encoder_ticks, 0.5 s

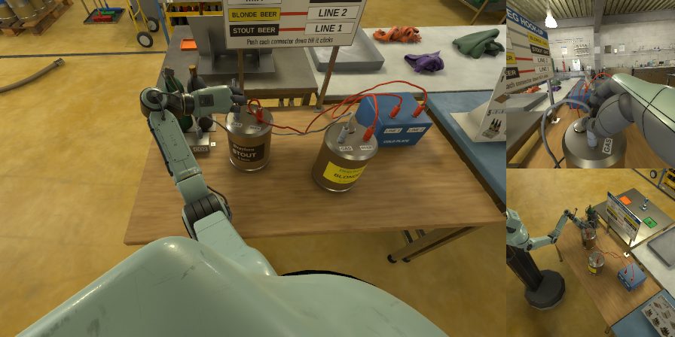R joints -78 44 73 -79 -104 109, 452 577 308, 75 18 -64, 52 -76 39, 9, tips 21 43 147, 31 70 150, 8 72 149, -13 49 74. Torso joints 577. Base. Head 49 54. Camera 78 56 798, 38 44 -81, 76 -65 0
1157,2546,2880,1151,869,3287,9,21,43,147,31,70,150,8,72,149,-13,49,74,577,0,0,2048,2607,2663

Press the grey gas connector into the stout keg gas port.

1157,2545,2881,1152,868,3285,35,19,29,149,31,82,150,8,84,150,-13,48,80,577,0,0,2048,2606,2663
